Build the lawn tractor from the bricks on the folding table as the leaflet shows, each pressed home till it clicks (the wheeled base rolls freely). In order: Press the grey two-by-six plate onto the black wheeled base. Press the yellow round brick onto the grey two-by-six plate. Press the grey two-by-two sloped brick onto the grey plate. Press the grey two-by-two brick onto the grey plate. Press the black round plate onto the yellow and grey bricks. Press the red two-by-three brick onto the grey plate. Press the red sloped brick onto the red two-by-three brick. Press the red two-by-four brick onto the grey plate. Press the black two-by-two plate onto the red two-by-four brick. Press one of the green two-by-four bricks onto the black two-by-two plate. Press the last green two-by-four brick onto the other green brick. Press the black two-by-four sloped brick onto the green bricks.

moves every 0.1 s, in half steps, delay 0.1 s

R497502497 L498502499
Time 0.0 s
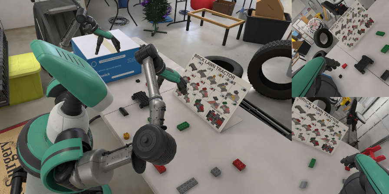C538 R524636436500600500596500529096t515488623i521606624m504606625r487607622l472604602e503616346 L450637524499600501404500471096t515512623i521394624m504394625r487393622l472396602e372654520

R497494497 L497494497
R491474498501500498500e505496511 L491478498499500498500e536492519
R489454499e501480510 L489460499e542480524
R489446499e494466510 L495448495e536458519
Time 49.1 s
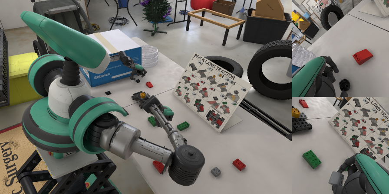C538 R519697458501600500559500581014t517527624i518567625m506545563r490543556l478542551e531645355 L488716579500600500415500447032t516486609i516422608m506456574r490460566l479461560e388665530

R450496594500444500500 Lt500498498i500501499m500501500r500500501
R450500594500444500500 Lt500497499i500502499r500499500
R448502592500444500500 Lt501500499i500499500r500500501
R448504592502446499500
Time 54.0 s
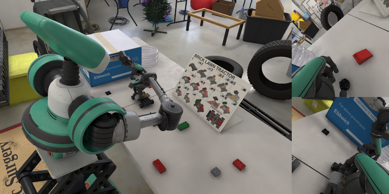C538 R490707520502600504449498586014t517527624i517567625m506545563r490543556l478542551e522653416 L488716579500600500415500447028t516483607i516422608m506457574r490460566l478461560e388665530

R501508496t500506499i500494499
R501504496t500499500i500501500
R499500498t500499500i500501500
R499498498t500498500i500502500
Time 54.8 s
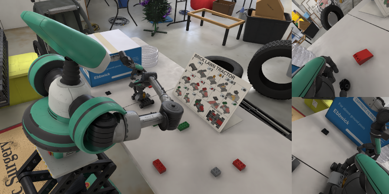C538 R491705519502600503449499586026t516519624i516575625m506544565r490542557l478541552e523652415 L488716580500600500415500447028t516483607i516422608m506457574r490460566l478461560e388664530

R499478496i499506500m500499507r500498506l501499505
R507472486t499498500m500500506r500500504
R519472470r500501503l500500503
R534482448r500500502l500499502
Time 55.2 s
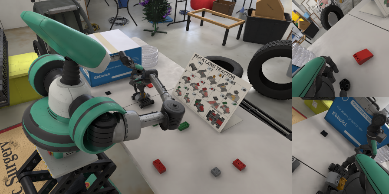C538 R493699517502600503449499586035t515512624i515581625m506543573r490541563l479540557e525650412 L488716580500600500415500447028t516483607i516422608m506457574r490460566l478461560e388664530

R546492430r500500502l500500502e528500443
R558498414r500500502e530500426
R568500403498498501500e525504415
R570502399e518506410
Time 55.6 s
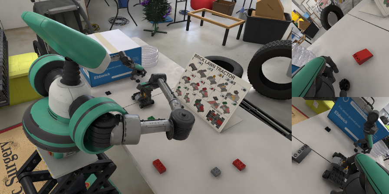C538 R505698499502600503448499586035t515512624i515581625m506543574r490540565l478539559e532649394 L488716580500600500415500447028t516483607i516422608m506457574r490460566l478461560e388665530

R570502397e512504412
R572502396e504502414 Le525500500
R574502398496498501500e497502420
R574504398e493498425
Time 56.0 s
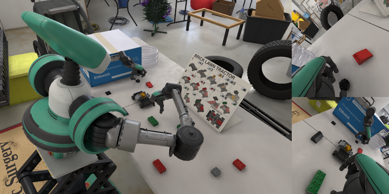C538 R522698477502600503448499585035t515512624i515581625m506543574r490541566l478539559e533648371 L488716580500600500415500447028t516483607i516422608m506457574r490460566l478461560e388664530

R572504396e490496430
R572502396499500502500e485496436
R574502396499500502500e484494446
R574502396
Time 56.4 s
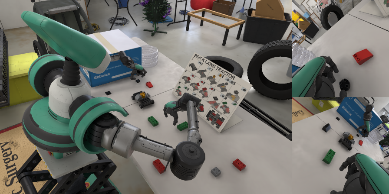C538 R538698455501600502448499585035t515512624i515581625m506543574r490541566l478539559e529646352 L488716580500600500415500447028t516483607i516422608m506457574r490460566l478461560e388664530

R572502398498498501500
R572502398496498501500
R572502398
R572502398
